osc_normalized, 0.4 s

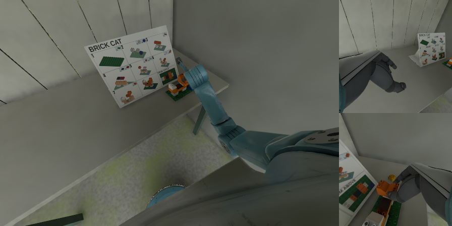R 605 -332 95, 63 15 -76, 21 -98 -1, 15, tips 16 26 124, 15 66 125, 7 45 63. L 440 356 230, 6 -71 -70, -100 -9 0, 34, tips 15 -13 124, 15 -80 125, 6 -44 74. Base. Camera 183 -31 487, 53 -25 -81, -43 -90 0

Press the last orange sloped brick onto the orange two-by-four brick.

[-0.007, 0.014, -0.033, 0.004, 0.010, 0.003, 1.00, 0.000, 0.000, 0.000, 0.000, 0.000, 0.000, 0.000, 0.000, 0.000, 0.000, 0.000, 0.000, 0.000, 0.000, 0.000, 0.29, 0.000, 0.000, 0.000, 0.000, 0.000, 0.000, 0.000, 0.000, 0.000, 0.000, 0.000, 0.000]
